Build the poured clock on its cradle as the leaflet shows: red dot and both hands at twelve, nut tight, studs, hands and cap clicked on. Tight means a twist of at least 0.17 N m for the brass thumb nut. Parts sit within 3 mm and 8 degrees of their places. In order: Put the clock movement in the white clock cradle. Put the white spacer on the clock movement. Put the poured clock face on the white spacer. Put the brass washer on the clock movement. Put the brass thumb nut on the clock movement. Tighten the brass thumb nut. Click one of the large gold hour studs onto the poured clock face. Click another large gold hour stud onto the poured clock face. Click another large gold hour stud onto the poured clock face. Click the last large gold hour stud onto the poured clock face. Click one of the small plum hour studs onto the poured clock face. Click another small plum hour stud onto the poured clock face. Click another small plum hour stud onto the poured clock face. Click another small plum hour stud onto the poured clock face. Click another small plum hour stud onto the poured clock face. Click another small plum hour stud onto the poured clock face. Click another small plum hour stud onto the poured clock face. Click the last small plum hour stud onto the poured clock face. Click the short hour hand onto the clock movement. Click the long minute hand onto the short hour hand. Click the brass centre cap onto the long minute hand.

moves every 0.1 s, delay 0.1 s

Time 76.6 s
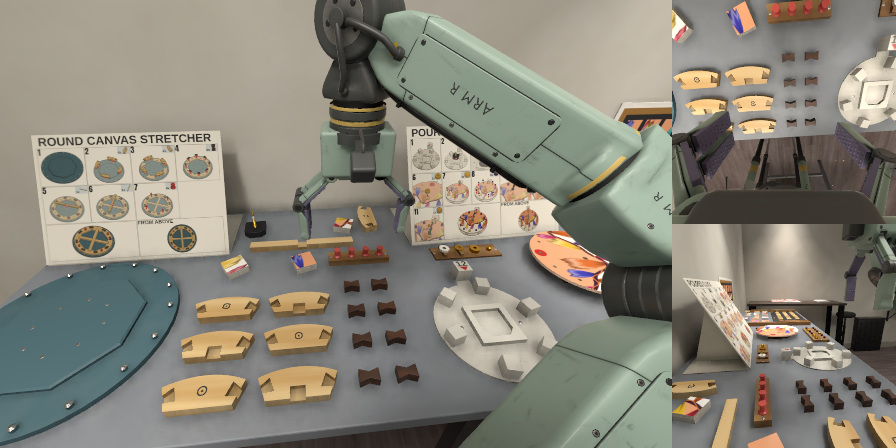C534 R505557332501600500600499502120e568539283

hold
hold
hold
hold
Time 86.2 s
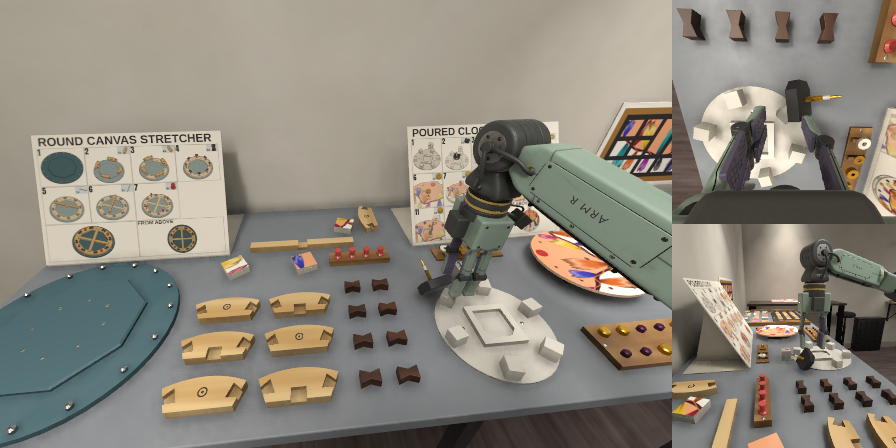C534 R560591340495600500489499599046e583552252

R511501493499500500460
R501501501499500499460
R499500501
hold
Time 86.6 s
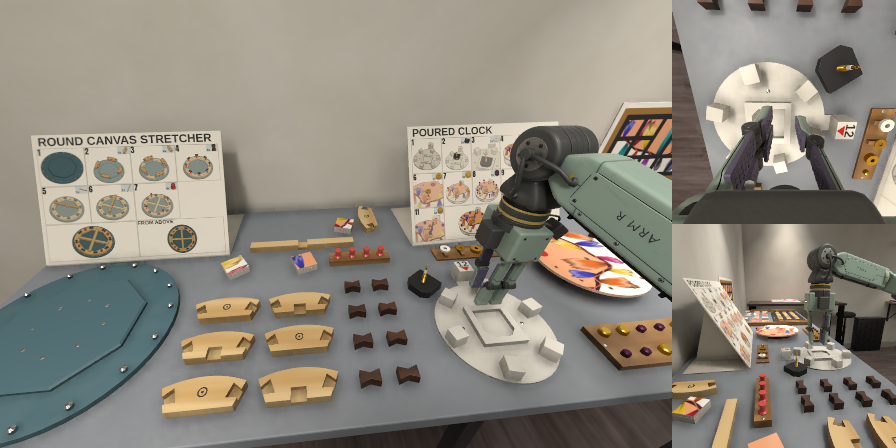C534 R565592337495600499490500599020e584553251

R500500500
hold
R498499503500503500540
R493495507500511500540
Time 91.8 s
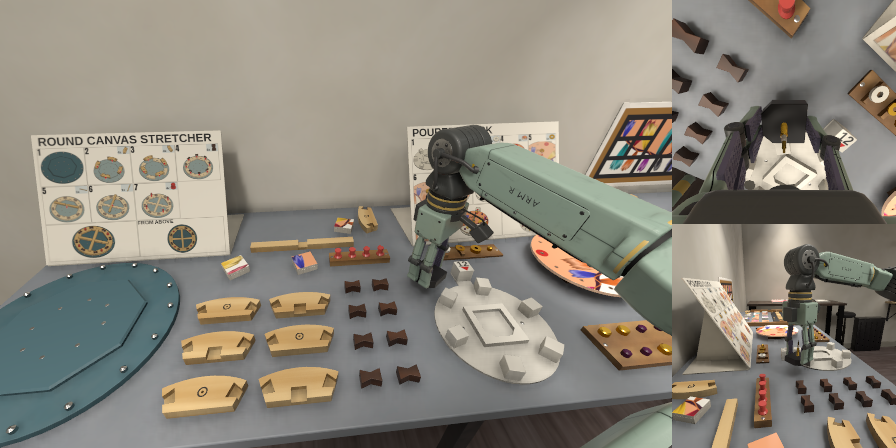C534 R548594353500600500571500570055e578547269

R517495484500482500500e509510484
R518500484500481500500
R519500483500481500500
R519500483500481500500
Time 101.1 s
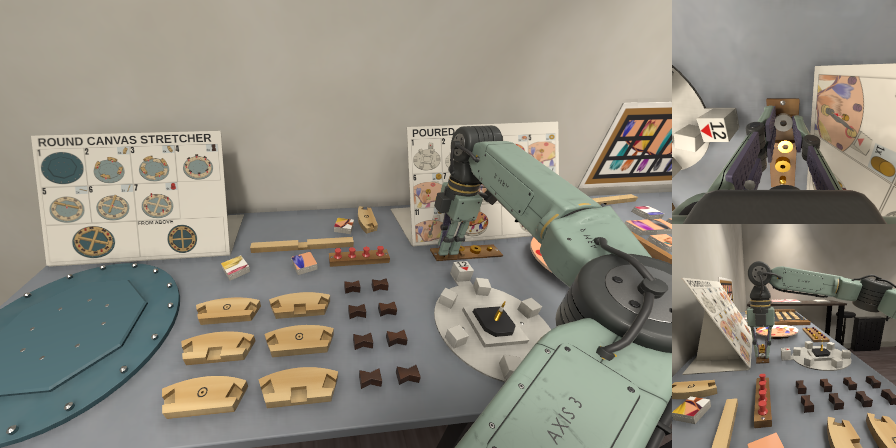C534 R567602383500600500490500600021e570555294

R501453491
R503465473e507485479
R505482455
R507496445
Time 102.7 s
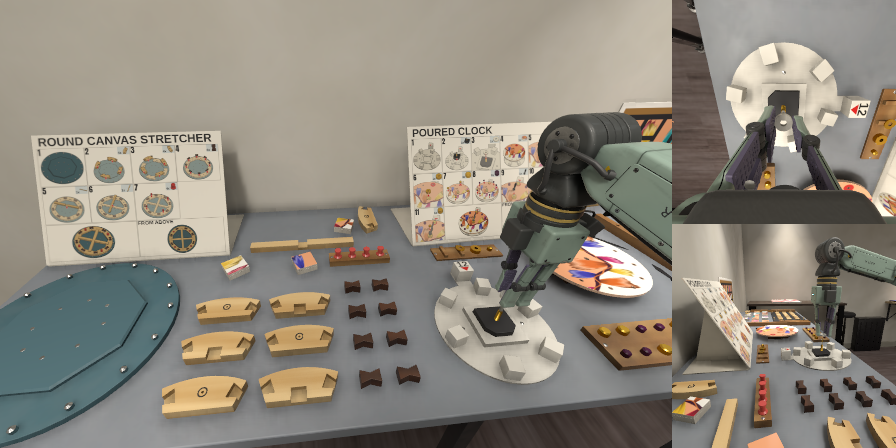C534 R572587330500600500490500600021e582548243

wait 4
R500504500
R500508500
R500513500
R500516500
R500517500
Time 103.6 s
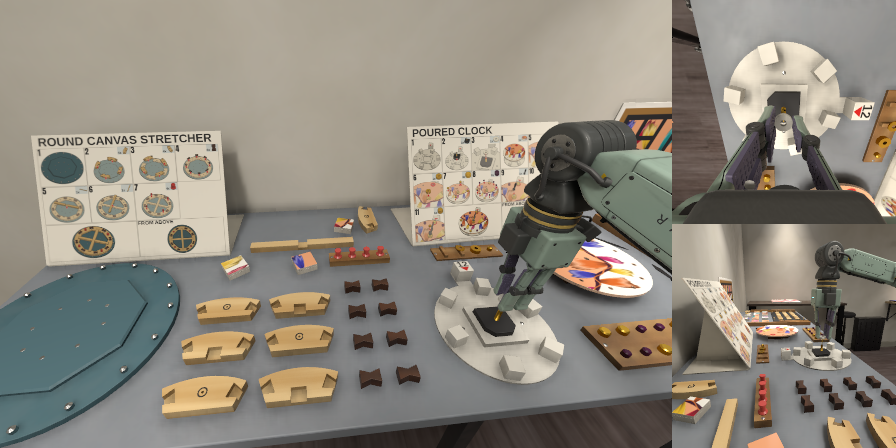C534 R572591330500600500490500600021e583550243

R500517500e504511498
R500517500e504511499
R501517500
R500513500
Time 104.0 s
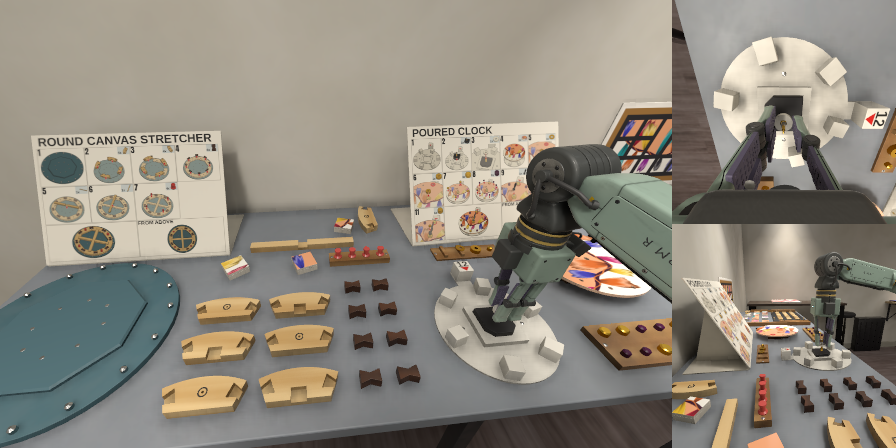C534 R572598330500600500490500600021e584554242

R500508500
R500504500
hold
hold
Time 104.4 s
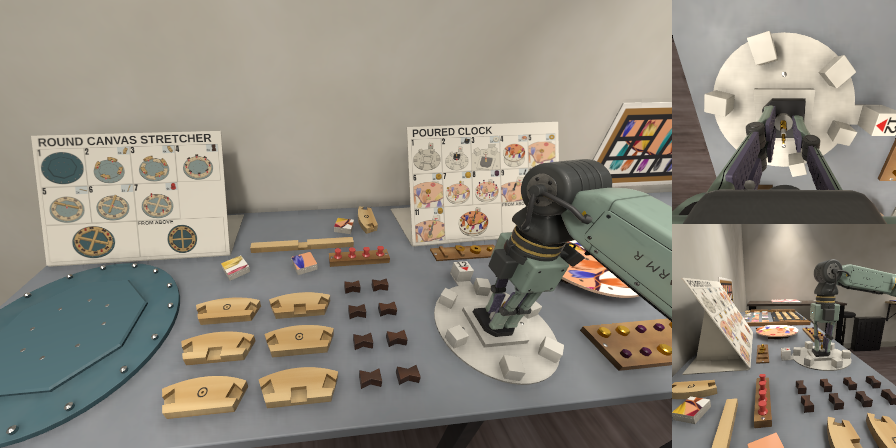C534 R572601330500600500490500600021e584555242

hold
R500500500500500500510
R500500500500500500509
hold
hold
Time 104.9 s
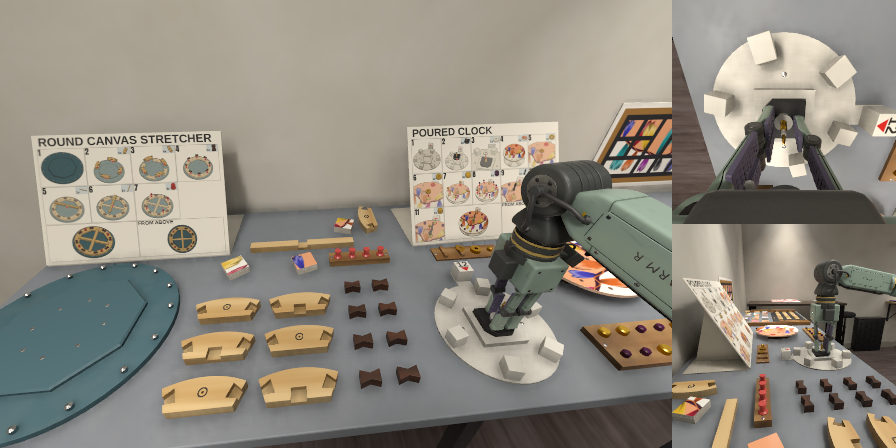C534 R572601330500600500490500600030e584555242

R500494500
R500483500
R500470500500500500496
R500460500
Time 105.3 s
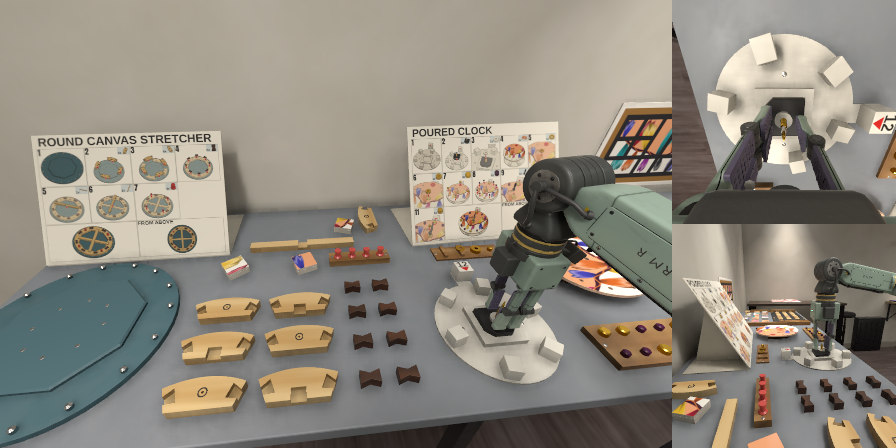C534 R572596330500600500490500600030e583552242

R500460500
R499467500
R500479500
R500492500
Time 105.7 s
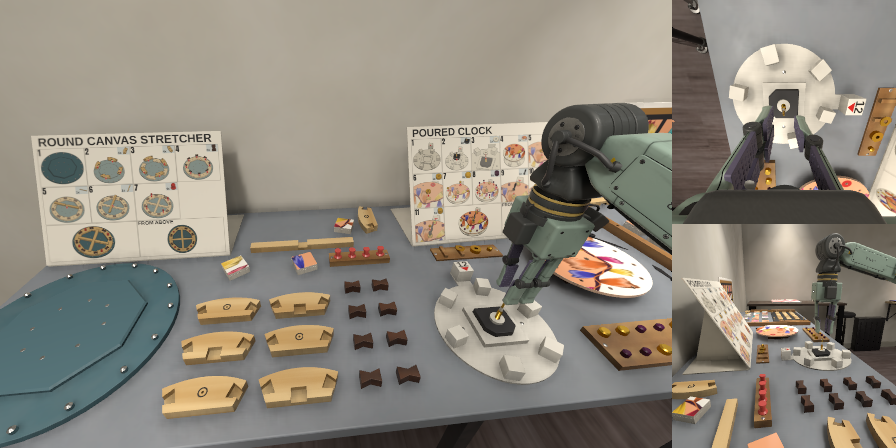C534 R572581330500600500490500600027e581545244

R500498500
hold
R500500500
R500498500
R500491500e501493500
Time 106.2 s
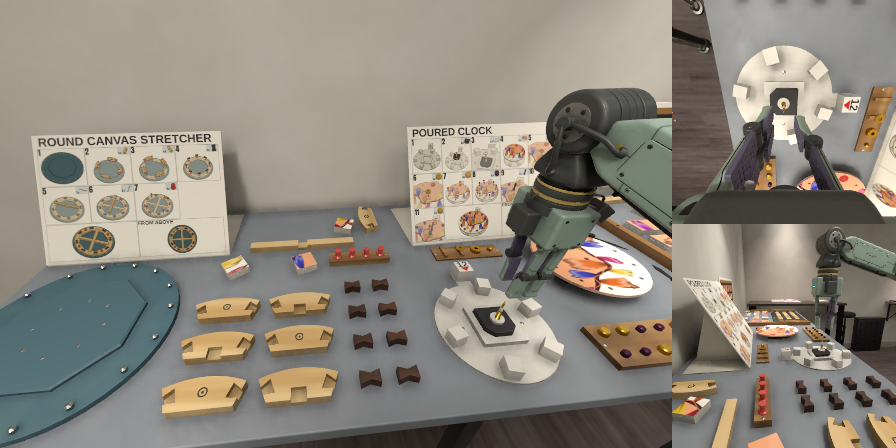C534 R572580330500600500490500600027e581545244

R500482500e501484500
R500477500e500478500
R500478500e500478500
R500482500e501481499
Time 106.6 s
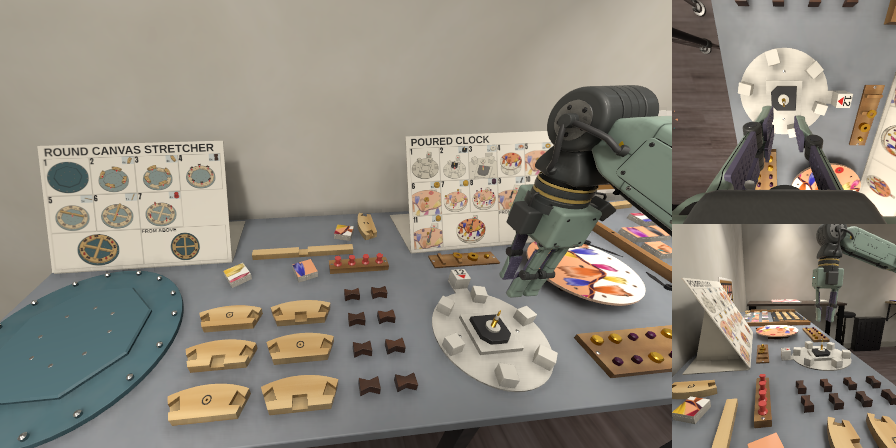C534 R572579330500600500490500600027e581546244

R500490500e501488499
R500497500
hold
hold
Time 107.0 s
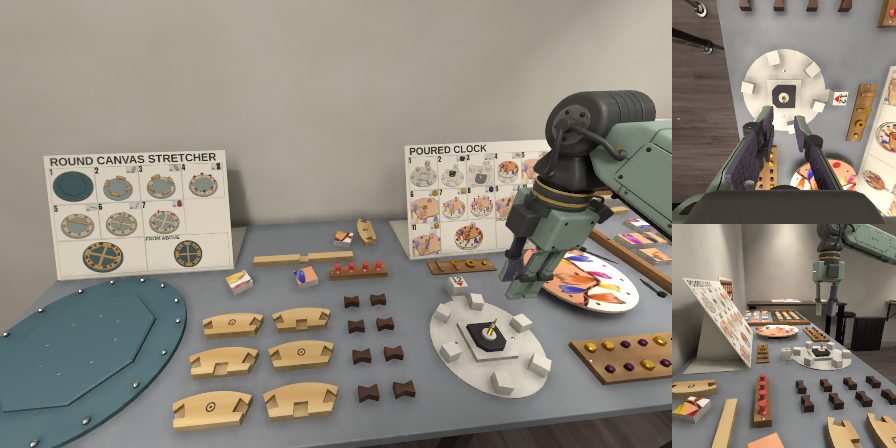C534 R572581330500600500490500600026e581546244

hold
hold
Re503507502
Re507517506
Re509523509
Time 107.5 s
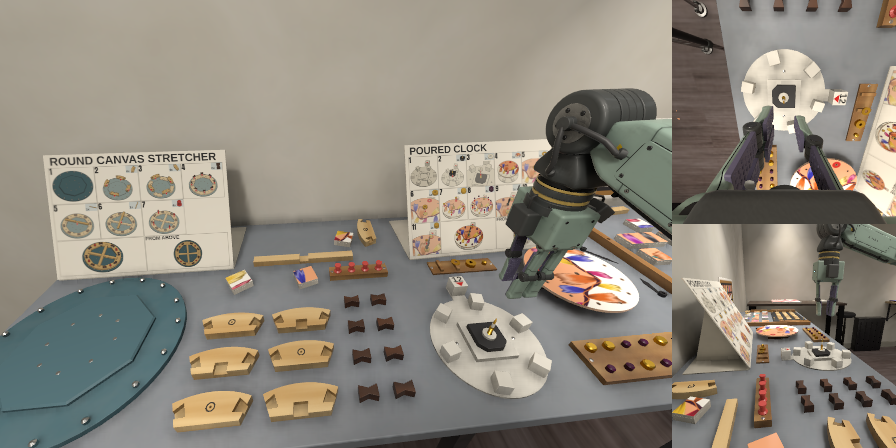C534 R572580330500600500490500600026e582549245

hold
Re503509504
hold
hold
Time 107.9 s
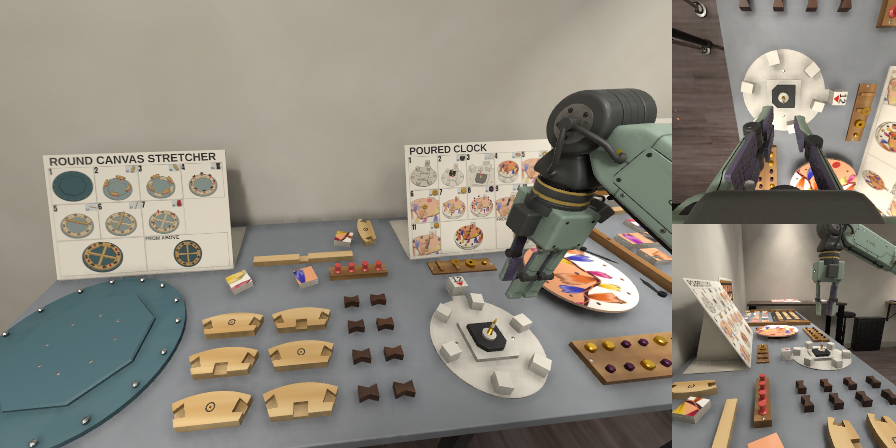C534 R572580330500600500490500600026e584553247

hold
hold
B499498500
B499495500
B498492500
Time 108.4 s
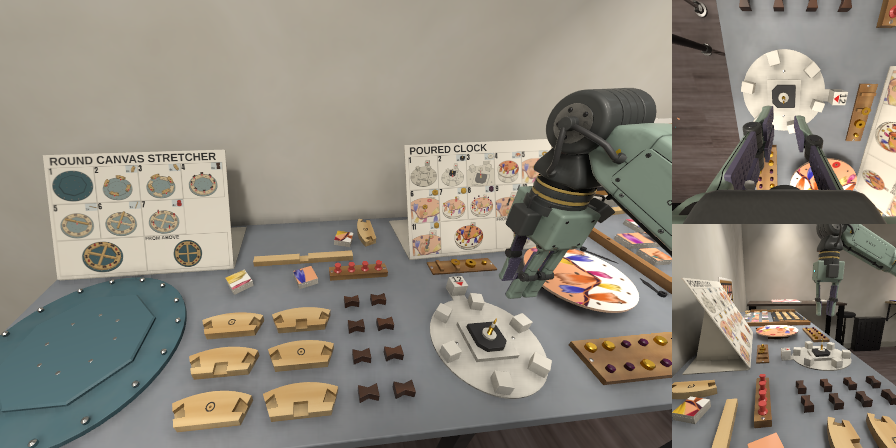C534 R572580330500600500490500600027e584553247

B498490500
B497488500
B497486500
B496483500
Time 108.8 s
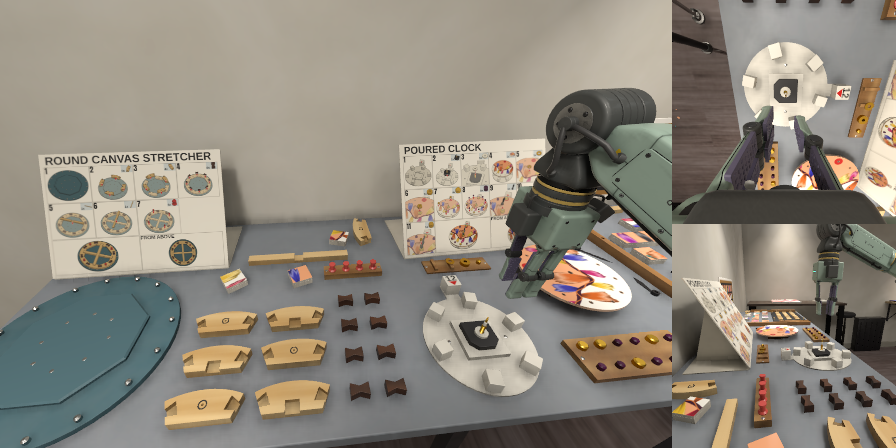C534 R572580330500600500490500600026e584553247

B495481501
B494479501
B494478500
B494475500
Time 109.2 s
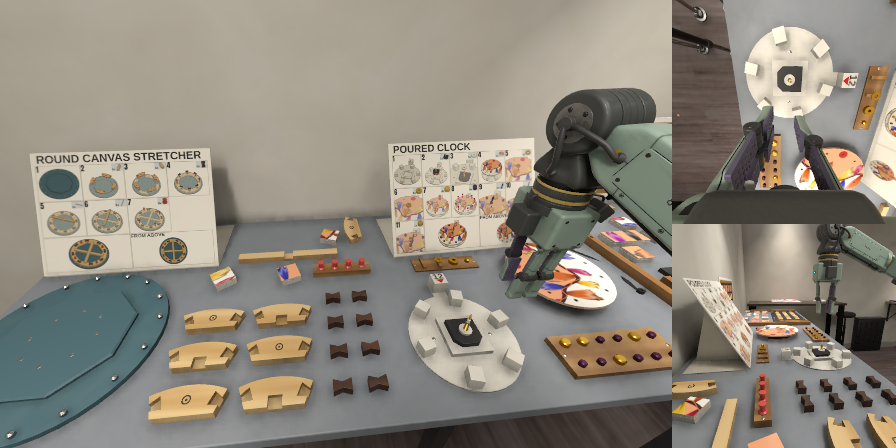C534 R572580330500600500490500600026e584553247

B494473500
B493471501
B492470500
B492467501
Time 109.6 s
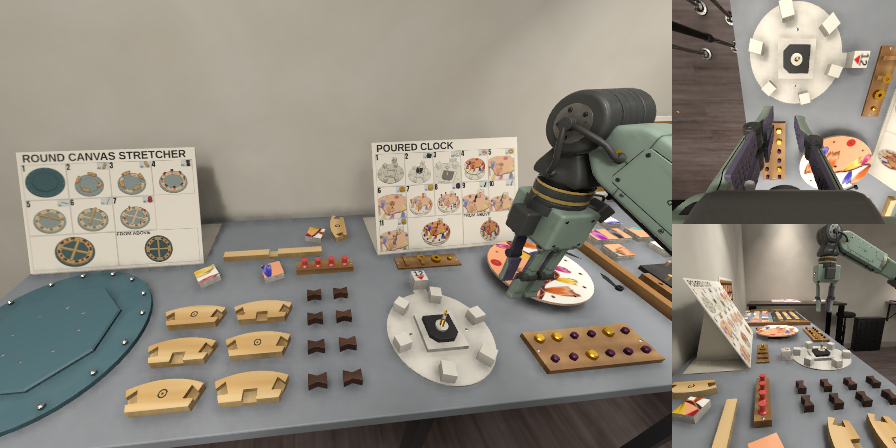C534 R572580330500600500490500600026e585553247

B492465500
B491464500
B490463500
B490461501
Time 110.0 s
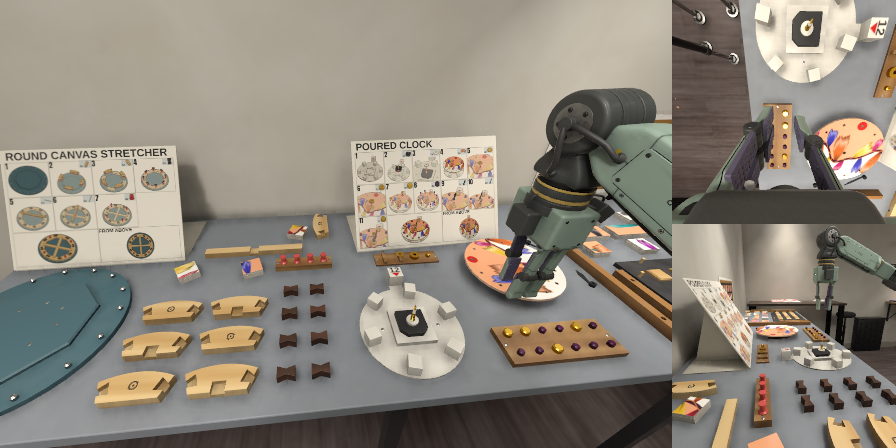C534 R572580330500600500490500600027e584553247

B490460501
B490458501
B489456501
B489456500
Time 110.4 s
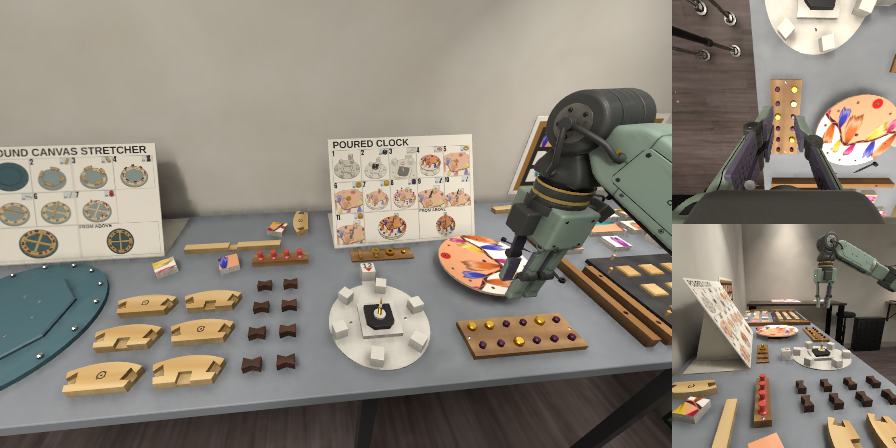C534 R572580330500600500490500600026e586553247

B489456500
B489455500
B489454501
B489453501
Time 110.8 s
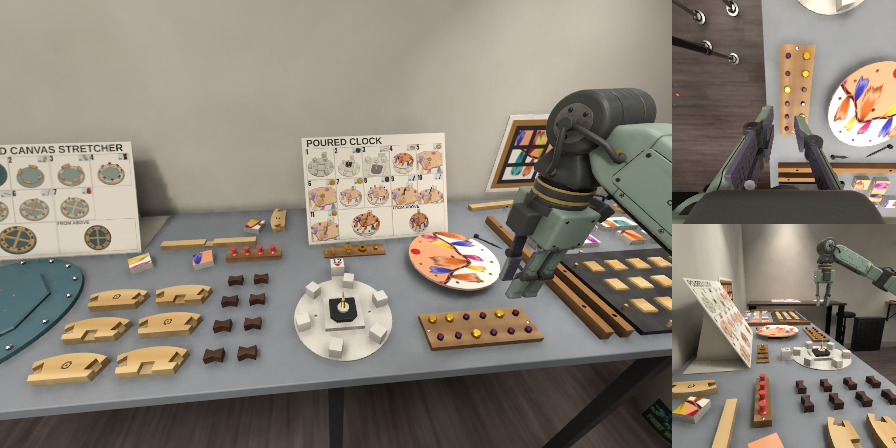C534 R572580330500600500490500600026e586553247

B488452501
B488452500
B488452500
B488451501
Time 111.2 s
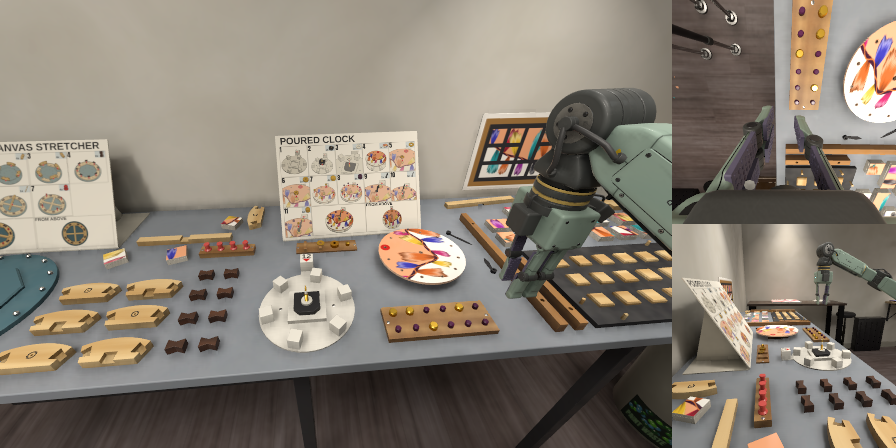C534 R572580330500600500490500600026e586553247

B488451501
B488452501
B488451500
B488451501
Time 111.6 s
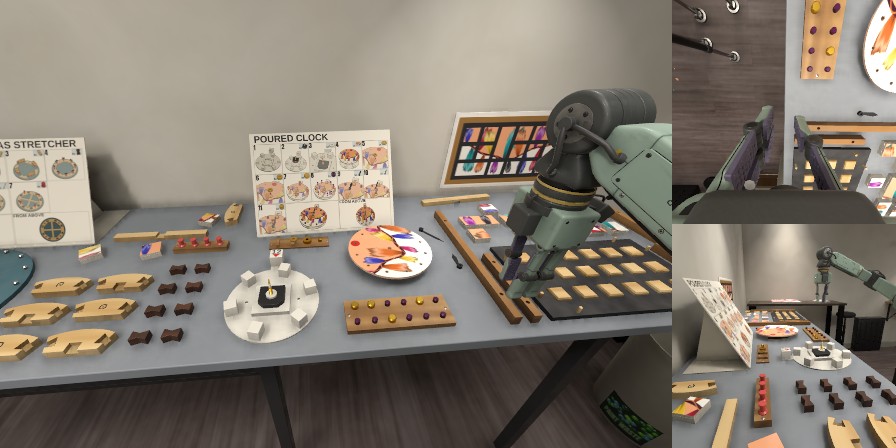C534 R572580330500600500490500600026e587553247

B488453501
B488453501
B489454500
B489454500
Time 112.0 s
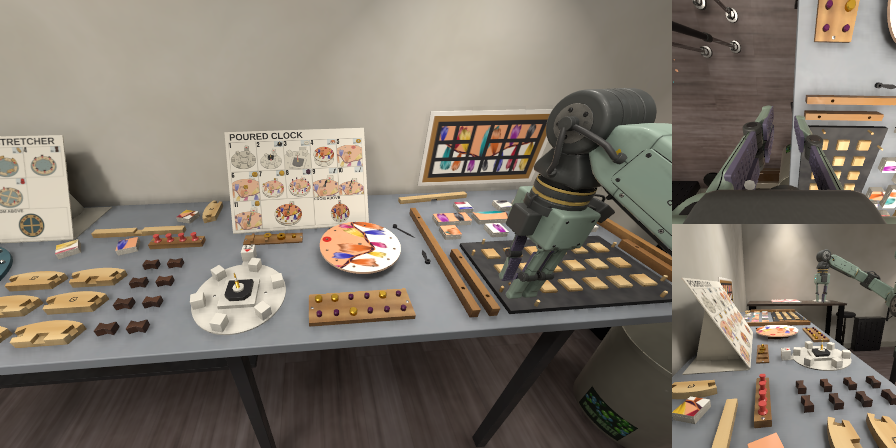C534 R572580330500600500490500600026e586553247

B489455501
B489456501
B489458500
B489458500
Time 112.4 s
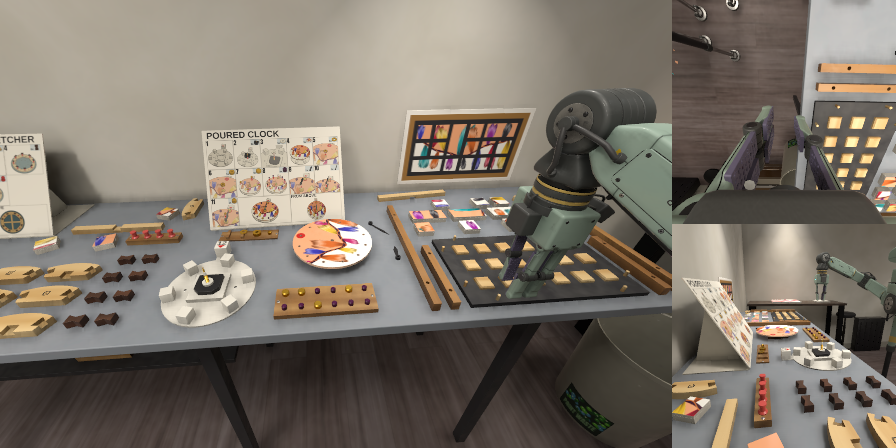C534 R572580330500600500490500600026e586553247

B490459501
B491461501
B491462500
B491464500
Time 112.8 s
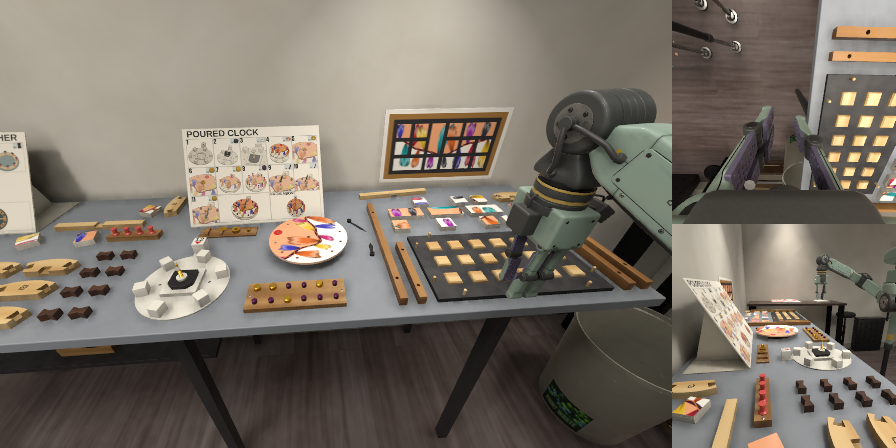C534 R572580330500600500490500600026e586553247

B491465501
B492467501
B492469500
B493471500
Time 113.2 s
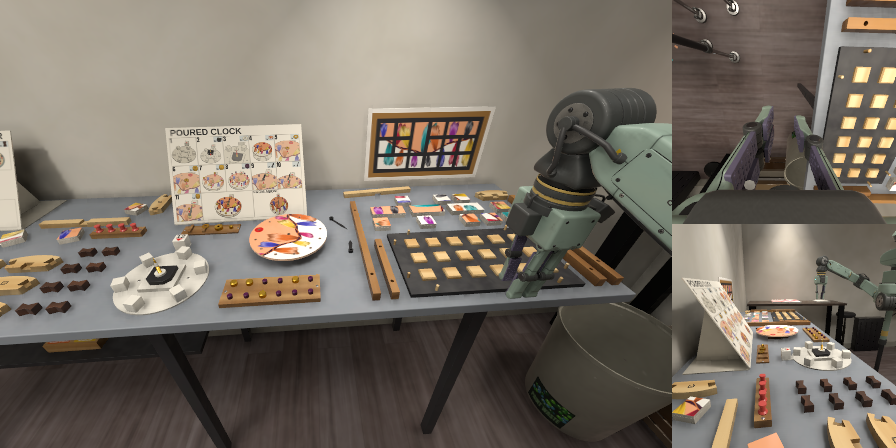C534 R572580330500600500490500600026e585553247

B493472500
B494474501
B494477500
B495479500
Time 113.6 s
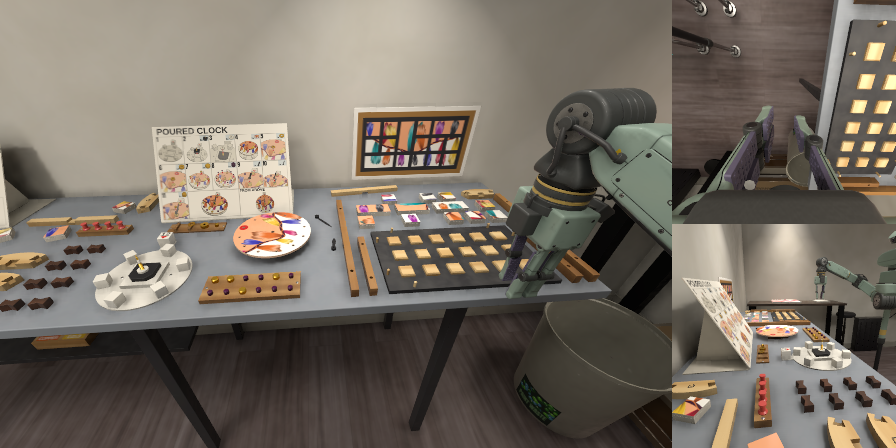C534 R572580330500600500490500600026e585553247

B495482500
R500500500 B496484501
B496486500
B497488500
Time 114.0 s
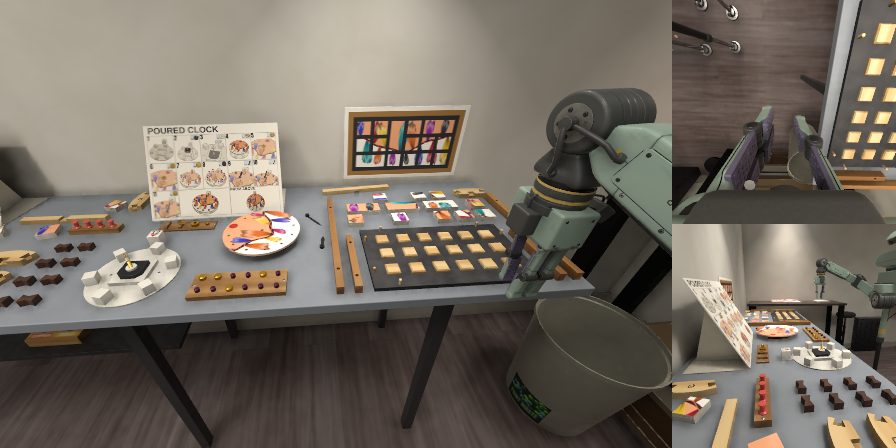C534 R572580330500600500490500600026e585553247

B498490500
B498492500
B499495500
hold
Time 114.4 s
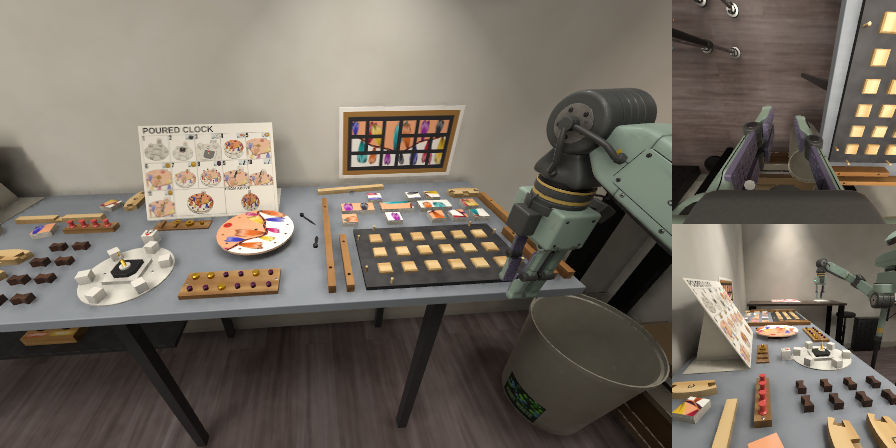C534 R572580330500600500490500600027e584553247

hold
hold
hold
hold
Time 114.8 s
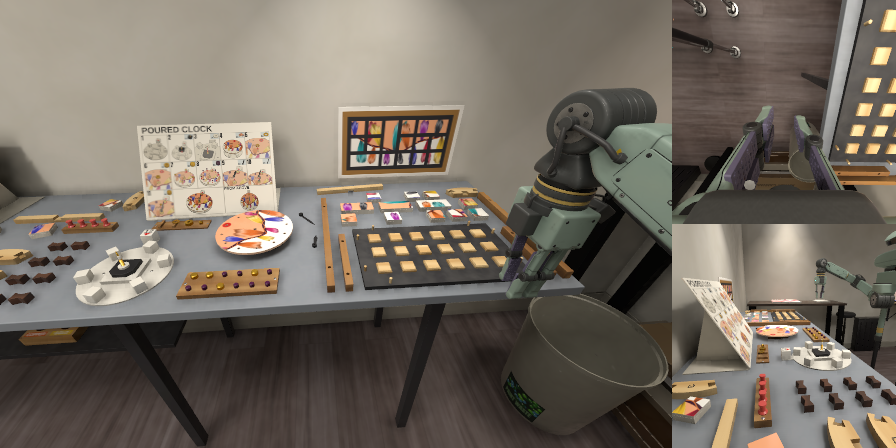C534 R572580330500600500490500600026e584553247

R499501501
R495503505500497502500
R489506511499493505500e499499511
R481510518498488509500e498498518
R473513525498484512500e497498526
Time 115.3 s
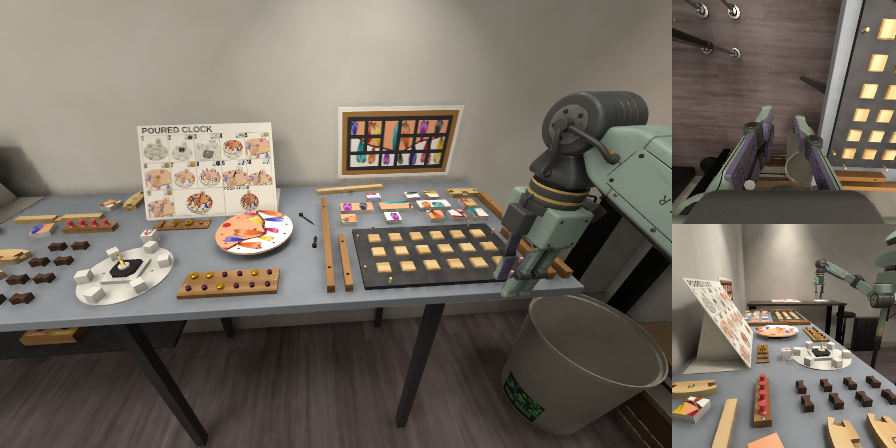C534 R569582333495600499484501599026e583553251

R465516531498480516500e496501533
R458518535499478519500e494501539
R451519540501476521500e491501544
R446518543503476522500e487500546
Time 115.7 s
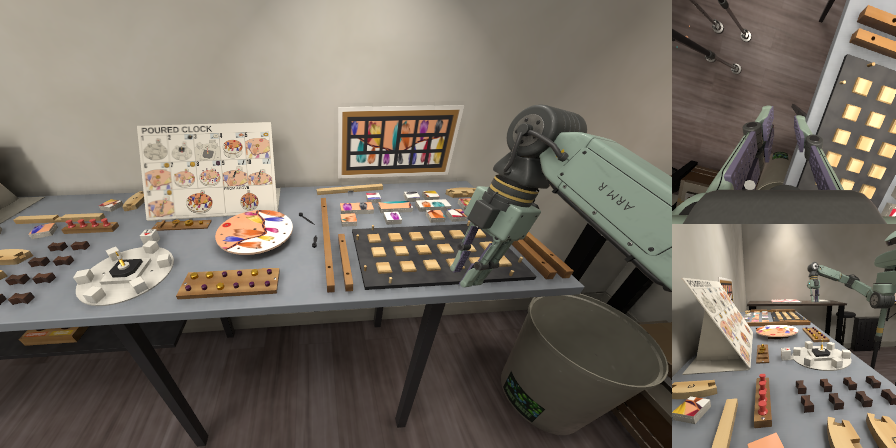C534 R554589346473596491457496590026e581553267

R440517546505475524500e482500550
R439516548507477524500e478501551
R438514550510480524500e474501550
R437512552513482523500e470501549
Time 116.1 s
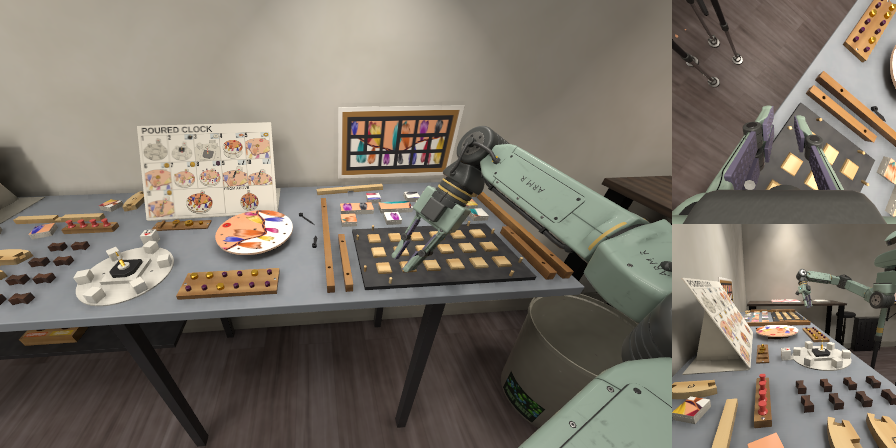C534 R533595363450585484435476572027e575553283

R438510553516485521500e467500546
R441507552518488518500e465499542
R444505551519490515500e463499538
R449503549520493513500e464499533
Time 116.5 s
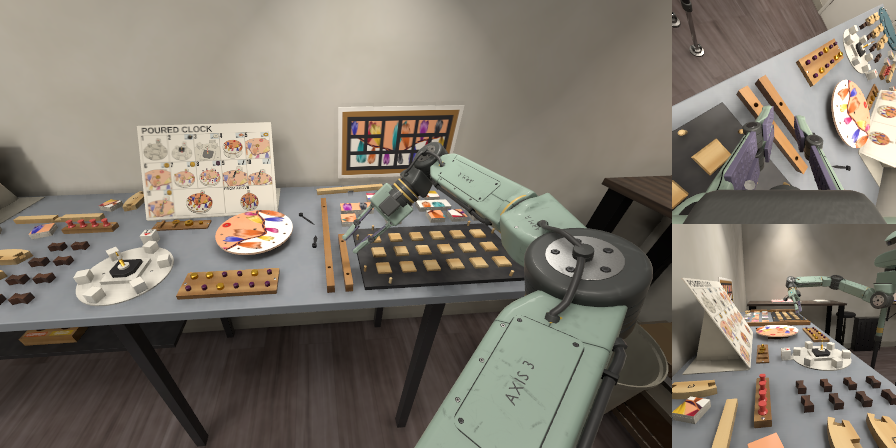C534 R507599384430570485433444548026e561554304

R453501546520494510500e464498528
R459499542520496508500e467498523
R463497537519497506500e470497519
R470496531516498504500e476499513
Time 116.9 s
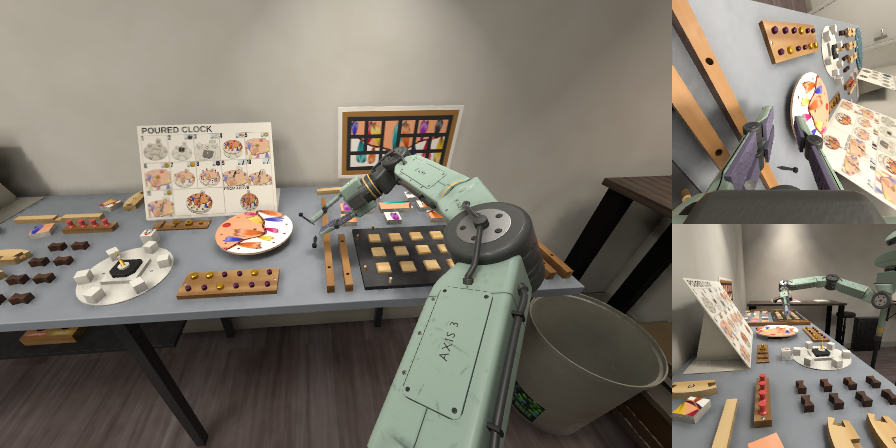C534 R488600403421561495439424523026e545554317

R476495524513498503500e480499510
R483496517510499502500e486498507
R490498510507500501500e493497503
R496499504
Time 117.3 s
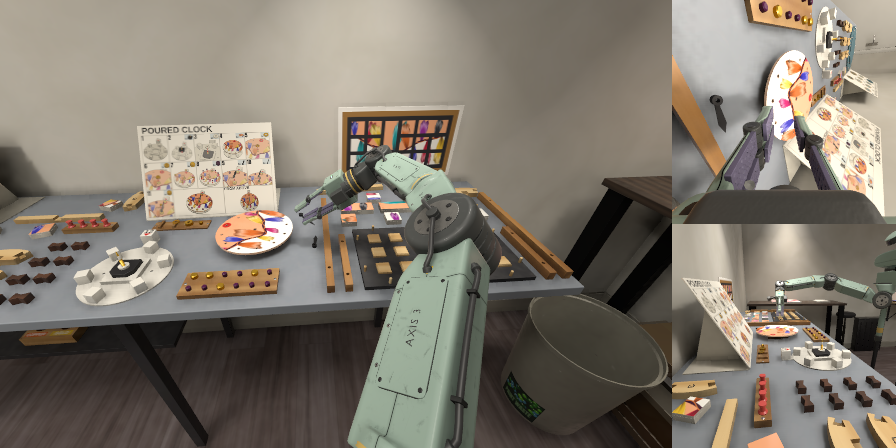C534 R477598414418558504443418505026e536554322

hold
hold
R497512501500500504496e507515502
R493525502501500508500e512529504
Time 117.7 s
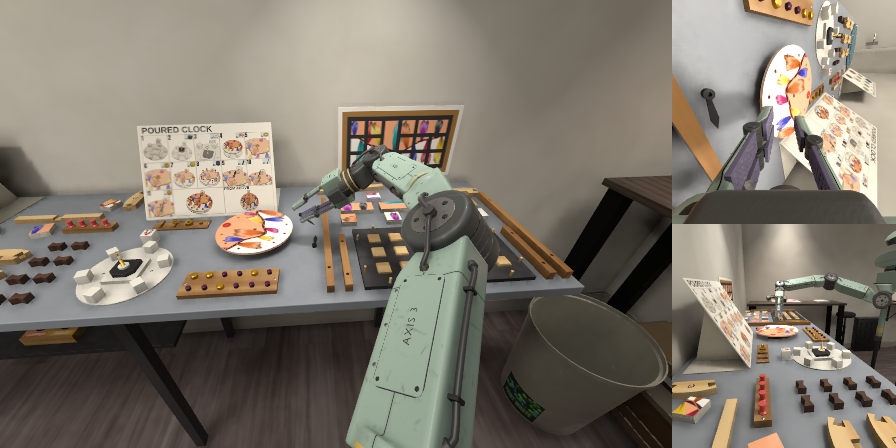C534 R476598415418557505443418504026e537555323

R491536503501500511500e510536506
R489535503501500512500
R488527502500500509500
R487516501
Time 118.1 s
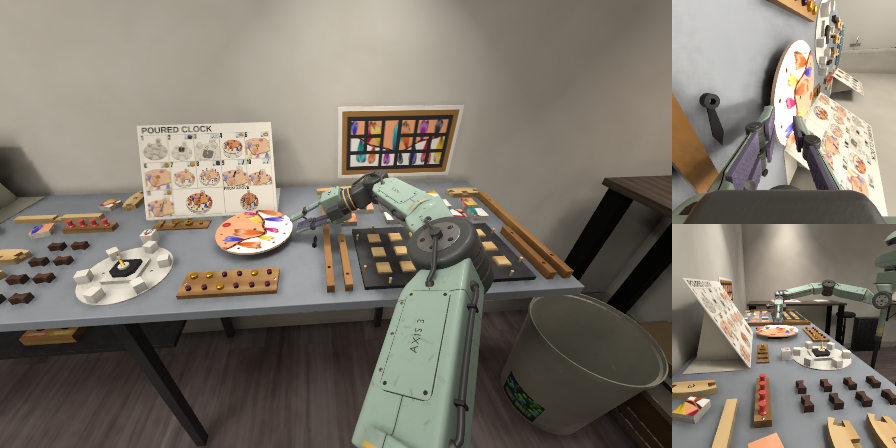C534 R472612416410544506456410503022e539569325

R486507501501500501500
R486505500501500501497
R492501500500500502497
R497497500500500503496
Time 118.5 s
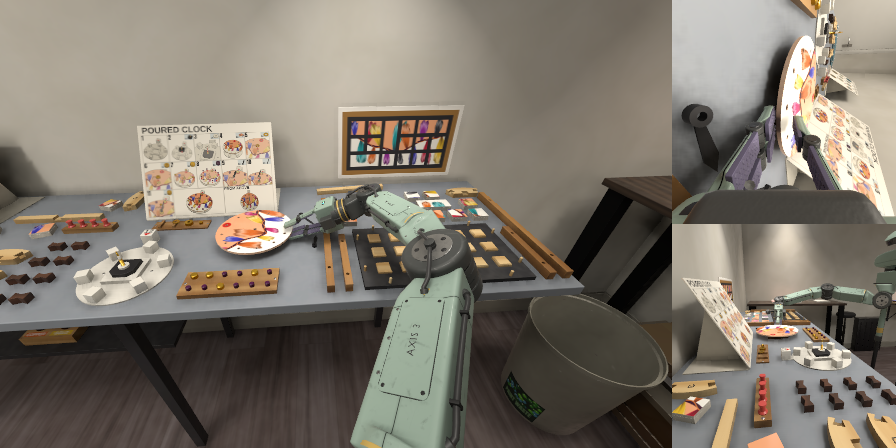C534 R467615416409541506459409502019e538571326

R501494500500500505500
R501493500500500506497
R501493500500500507500
R500492500501500508496
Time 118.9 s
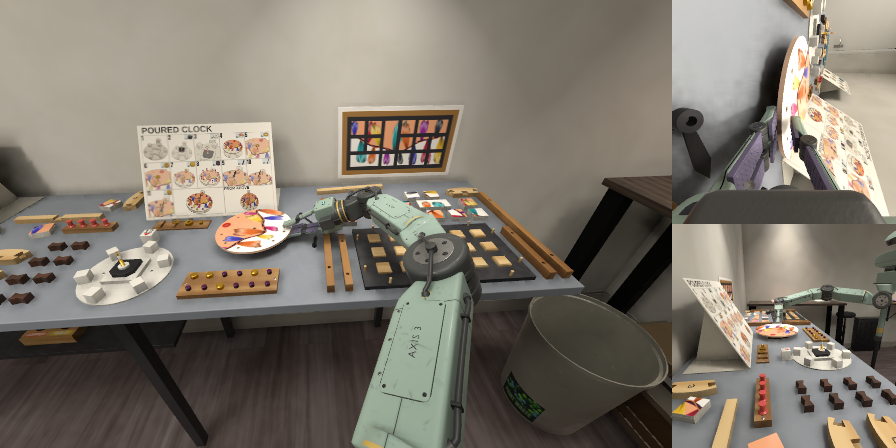C534 R467613416407536506464407502014e539573326

R500493500501500508500
R499493500500500508500
R499493500500500508500
R500493500501500507500
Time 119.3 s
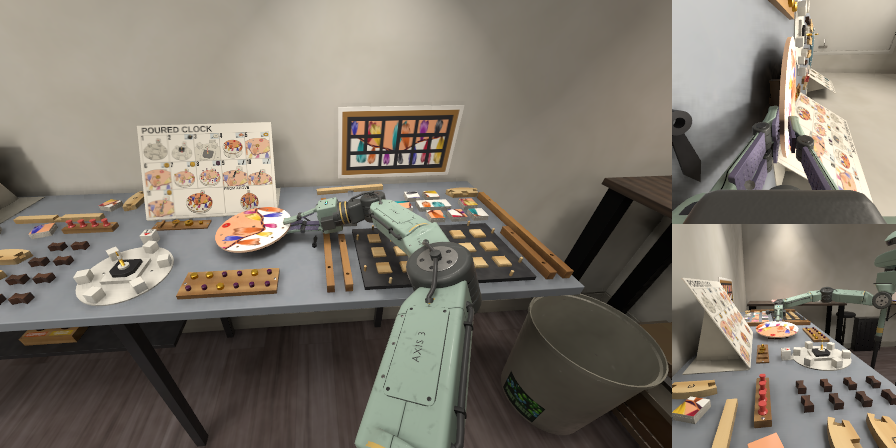C534 R466610416403524506476403501011e540578325

R500497500500500504500
R500498500500500502503
hold
R500500500500500500488
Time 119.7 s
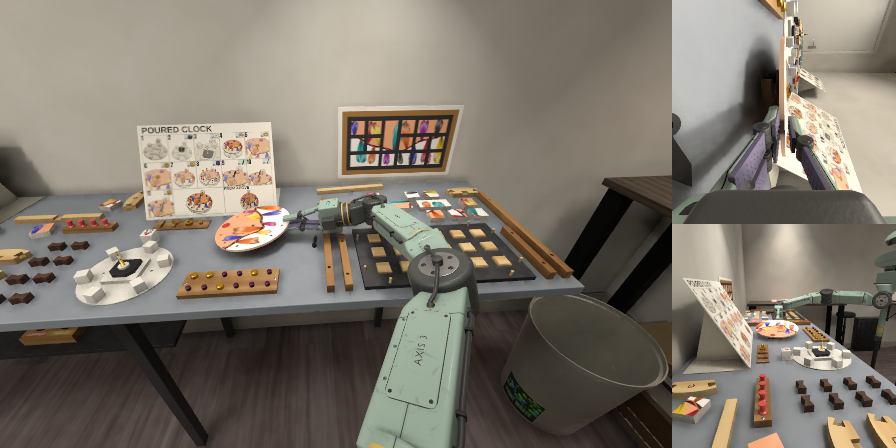C534 R466608416402519506481402501014e541579325

hold
hold
hold
hold
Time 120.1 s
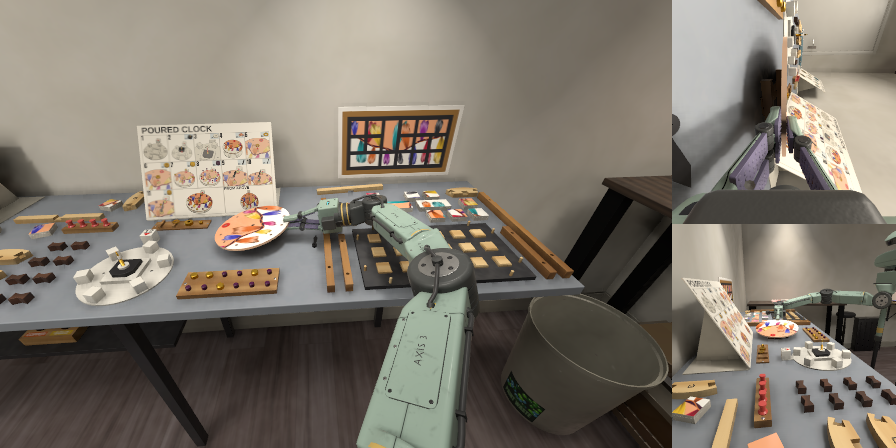C534 R466609416402519506481402501006e540579325

hold
hold
hold
hold
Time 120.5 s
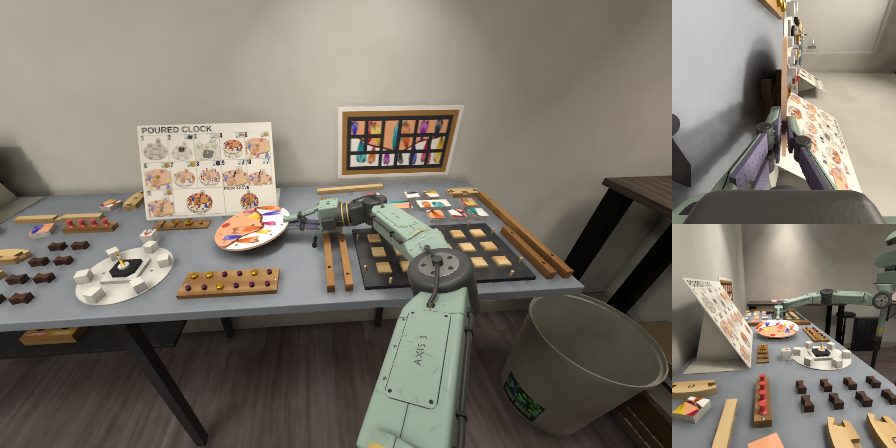C534 R466609416402519506481402501006e540579325

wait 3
R500490500
R500479500
R499469499
R497466496500501501500e506478495
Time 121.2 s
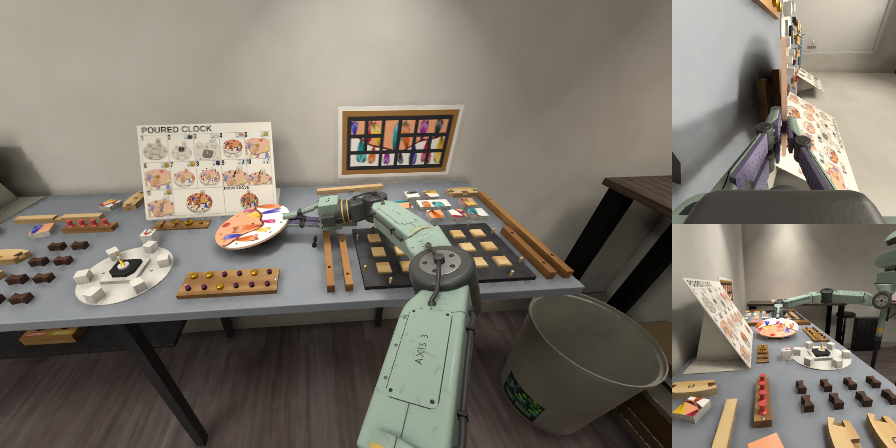C534 R466603416402520506480402501006e541575324

R489470489500505502500
R480477481500510502500
R473488474501513502500
R470496471501513502500
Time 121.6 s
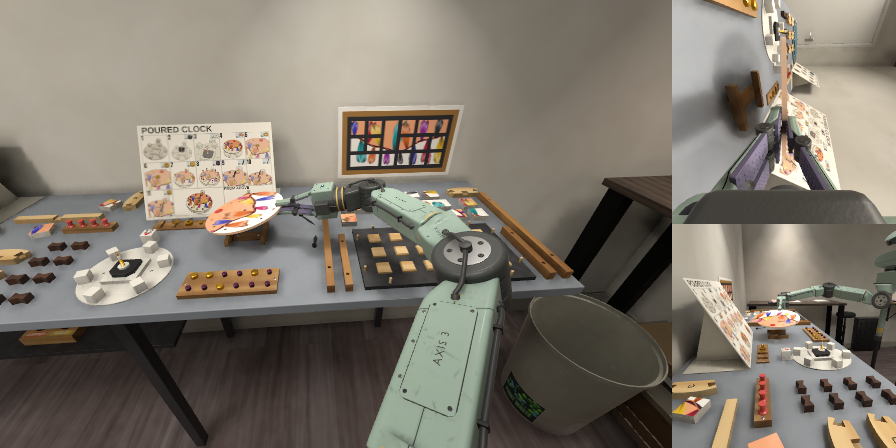C534 R460593411403519516482402503006e552565316

R468500469500513502500
R467500469500513502500
R466500469500514501500
R466501471500514501500
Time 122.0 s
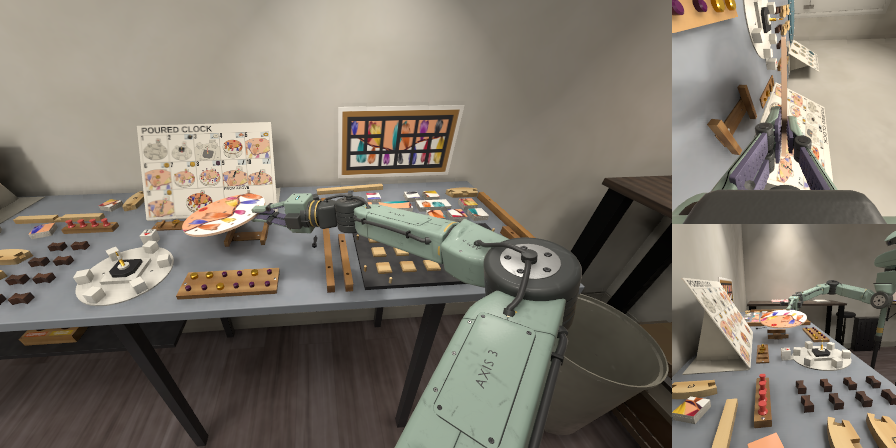C534 R447593399408517536484401506006e560564308

R464501471500514502500
R464501472501513502500
R464502471501513502500
R464502472502513502500
